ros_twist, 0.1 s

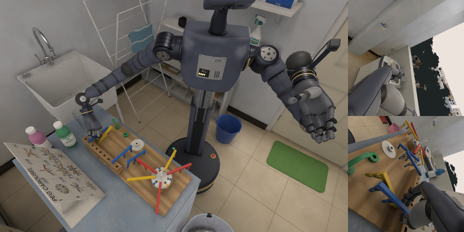R 357 -581 89, 34 -18 -92, 45 89 -1, 20, tips 15 29 124, 24 64 125, 7 64 125, -10 41 66, -21 39 59. L 515 246 657, 85 -52 4, -50 -80 33, 96, tips 15 12 123, 21 -106 124, 4 -106 125, -13 -107 122, -28 -104 102. Base. Camera 877 -25 1003, -64 -12 -76, -21 98 2

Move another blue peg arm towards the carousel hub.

right_twist: {linear: {x: 0.001, y: -0.006, z: -0.004}, angular: {x: 0.00, y: 0.00, z: 0.00}}
right_gripper: {position: 0.020}
right_thumb: {thumb_x: 0.000, thumb_y: 0.000, thumb_z: 0.000}
right_index: {index_x: 0.000, index_y: 0.000, index_z: 0.000}
right_middle: {middle_x: 0.000, middle_y: 0.000, middle_z: 0.000}
right_ring: {ring_x: 0.000, ring_y: 0.000, ring_z: 0.000}
right_little: {little_x: 0.000, little_y: 0.000, little_z: 0.000}
left_twist: {linear: {x: 0.000, y: 0.000, z: 0.000}, angular: {x: 0.00, y: 0.00, z: 0.00}}
left_gripper: {position: 0.096}
left_thumb: {thumb_x: 0.000, thumb_y: 0.000, thumb_z: 0.000}
left_index: {index_x: 0.000, index_y: 0.000, index_z: 0.000}
left_middle: {middle_x: 0.000, middle_y: 0.000, middle_z: 0.000}
left_ring: {ring_x: 0.000, ring_y: 0.000, ring_z: 0.000}
left_little: {little_x: 0.000, little_y: 0.000, little_z: 0.000}
cmd_vel: {linear: {x: 0.000, y: 0.000}, angular: {z: 0.00}}
